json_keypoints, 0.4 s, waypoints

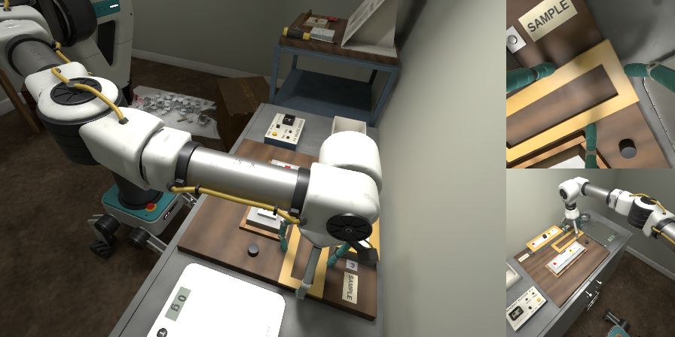R 755 -280 36, 0 0 -100, -84 -54 0, 98, tips 0 -56 199, 45 27 200, -49 29 199. Camera 721 -573 560, -23 69 -69, 93 37 6
{"arm": {"points": [755.1, -280.5, 156.3, 804.2, -248.0, 36.4, 705.6, -311.8, 36.3], "thumb": [0.0, -55.9, 199.2], "index": [45.5, 26.8, 199.7], "middle": [-48.9, 29.1, 199.5]}}

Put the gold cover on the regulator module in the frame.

{"arm": {"points": [753.5, -278.0, 192.1, 795.7, -249.5, 71.9, 709.3, -305.4, 72.3], "thumb": [0.0, -44.9, 199.1], "index": [34.6, 20.4, 199.2], "middle": [-34.9, 19.1, 199.1]}}
